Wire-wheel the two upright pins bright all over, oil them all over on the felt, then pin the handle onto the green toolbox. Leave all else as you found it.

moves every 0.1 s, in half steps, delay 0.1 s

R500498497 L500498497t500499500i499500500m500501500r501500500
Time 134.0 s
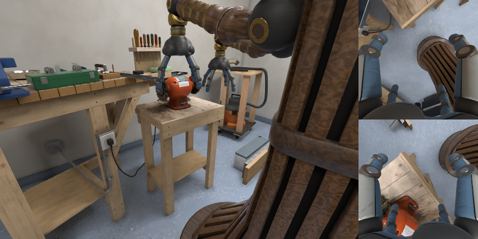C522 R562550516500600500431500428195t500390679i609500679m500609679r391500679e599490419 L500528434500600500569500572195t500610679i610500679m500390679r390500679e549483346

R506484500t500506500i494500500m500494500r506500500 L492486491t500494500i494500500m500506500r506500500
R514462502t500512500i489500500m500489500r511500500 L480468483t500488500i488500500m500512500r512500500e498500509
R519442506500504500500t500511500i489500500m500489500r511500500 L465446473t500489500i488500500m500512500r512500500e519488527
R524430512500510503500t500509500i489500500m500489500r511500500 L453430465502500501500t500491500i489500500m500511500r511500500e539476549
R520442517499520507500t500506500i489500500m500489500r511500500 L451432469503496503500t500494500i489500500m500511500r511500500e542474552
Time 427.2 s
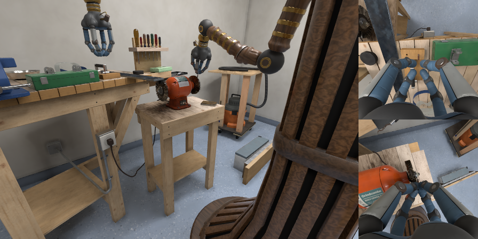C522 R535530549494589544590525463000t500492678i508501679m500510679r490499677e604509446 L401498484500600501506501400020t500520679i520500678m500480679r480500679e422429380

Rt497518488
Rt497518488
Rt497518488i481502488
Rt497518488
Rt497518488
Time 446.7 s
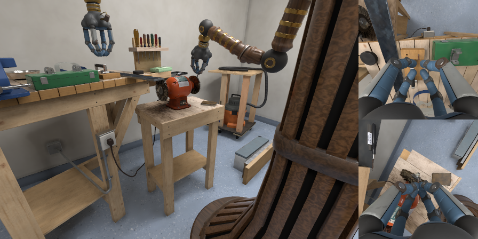C522 R535530548493590544534543417000t500492678i508501679m499510678r490500677e611508453 L401498484500600501506501400020t500520679i520500678m500480679r480500679e422429380

Rt496527480
Rt496527480
Rt496527480r541507464
Rt496527480
Rt496527480
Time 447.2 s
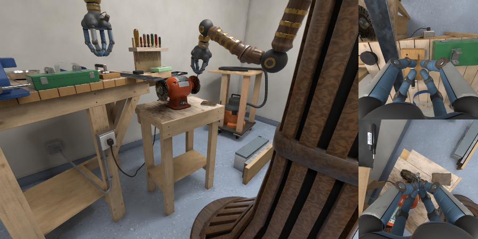C522 R535530548493590544534543417000t500492678i508501679m499510678r490500677e611508452 L401498484500600501506501400020t500520679i520500678m500480679r480500679e422429380

Rt496527480
Rt496527481
Rt496527481
Rt496527480m495453455
Rt496527480
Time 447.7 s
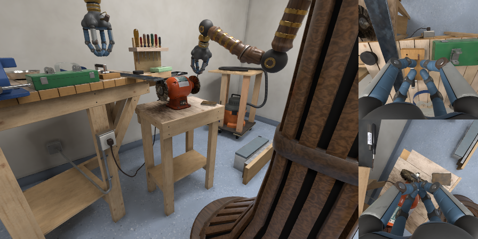C522 R535530548493590544534543417000t500492678i508501679m499510678r490500677e611508452 L401498484500600501506501400020t500520679i520500678m500480679r480500679e422429380

Rt496527480
Rt496527480
Rt496527480
Rt496527480
Rt496527480
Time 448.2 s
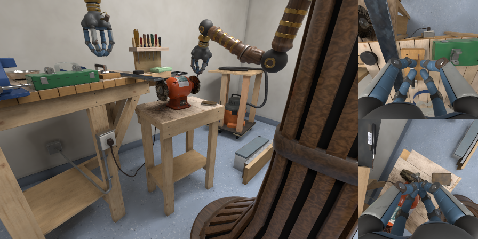C522 R535530548493590544534543417000t500492678i508501679m500510678r490500677e611508452 L401498484500600501506501400020t500520679i520500678m500480679r480500679e422429380

Rt496527480
R503494497t496527480
R504488493500506503500t496527480
R502492494497536519500t496527480
R503498497494568535500t496527480
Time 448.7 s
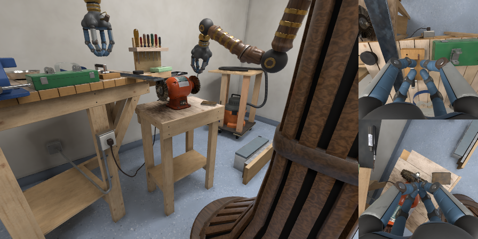C522 R535529548493589544528544415000t500492678i508501679m500510678r490500677e611508452 L401498484500600501506501400020t500520679i520500678m500480679r480500679e422429380

R503500497493582542500t496527480r541507465
R503500497493584542500t496527480
R501500498493584542500t496527480
R501498498493584542500t496527480
R503498497493584542500t496527480
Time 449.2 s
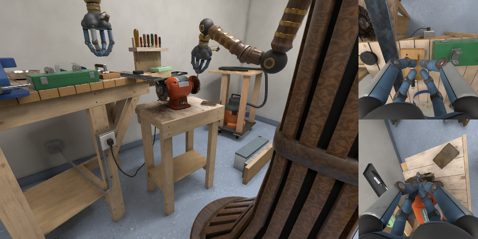C522 R535529547493589544444533424000t500492678i508501679m500510678r490500677e609509450 L401498484500600501506501400020t500520679i520500678m500480679r480500679e422429380

R501500498493584542500t496527480
R501500498493584542500t496527480
R501498498493582542500t496527480r540507465
R500498497495582540500t496527480
R500500497495582540500t496527480
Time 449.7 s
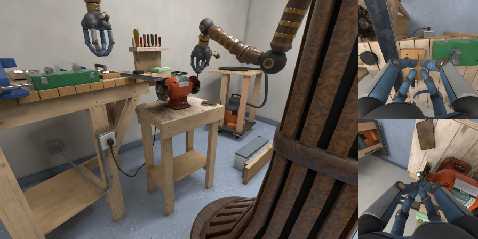C522 R535529547493589544400497491000t500492678i508501679m500510678r490500677e608509448 L401498484500600501506501400020t500520679i520500678m500480679r480500679e422429380

R501500498493582542500t496527480
R501498498493584542500t496527480
R500498500493584542500t496527480
R500498500495584543500t496527480
R502498501495584543500t496527480
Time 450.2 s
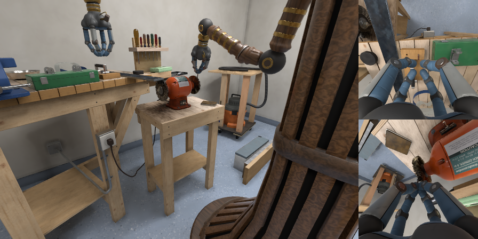C522 R534529547493589545440461570000t500492678i508501679m500510678r490500677e606509447 L401498484500600501506501400020t500520679i520500678m500480679r480500679e422429380

R503498500493584542500t496527480
R503498500493582542500t496527480e498496512
R502498501493582542500t496527480
R503498503493584542500t496527480
R503498500493584542500t496527480
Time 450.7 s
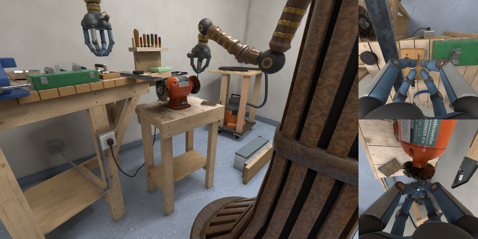C522 R534529547494589544517457589000t500492678i508501679m500510678r490500677e606509448 L401498484500600501506501400020t500520679i520500678m500480679r480500679e422429380

R503498500495584543500t496527480
R503498500495584543500t496527480
R504498501493584542500t496527480
R503498500493582542500t496527480
R503498500493582542500t496527480i469502477m494453455
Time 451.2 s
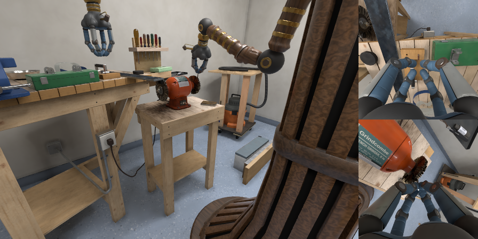C522 R535529548494590544588484544000t500492678i508501679m500510678r490500677e605509447 L401498484500600501506501400020t500520679i520500678m500480679r480500679e422429380

R503498500493584542500t496527480
R503498500495584543500t496527480
R504500498495584543500t496527480r541507465
R503502500494572537500t496527480
R499510504496540520500t496527480
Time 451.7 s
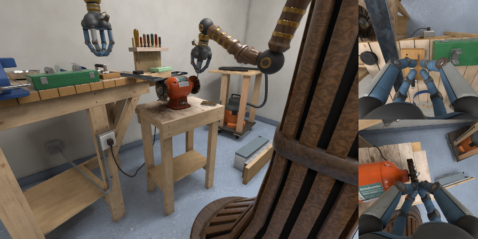C522 R535529548493590544591523467000t500492678i508501679m499510678r490500677e604509446 L401498484500600501506501400020t500520679i520500678m500480679r480500679e422429380

R499516507500502500500t496527480r541507464
R499510504504458480500t496527480
R500502500506426465500t496527480
R500500497507416458500t496527480
R500498497507414458500t496527480r541507465
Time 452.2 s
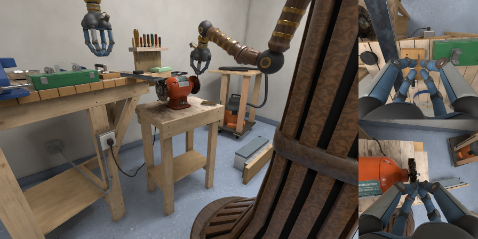C522 R535531549494590544599510493000t500492678i508501679m499510678r490500677e604509446 L401498484500600501506501400020t500520679i520500678m500480679r480500679e422429380

R500498497505414460500t496527480
R501498498505416460500t496527480r540507465
R501500498507416458500t496527480
R501500498507416458500t496527480
R501500498507416458500t496527480m495453455e507498511
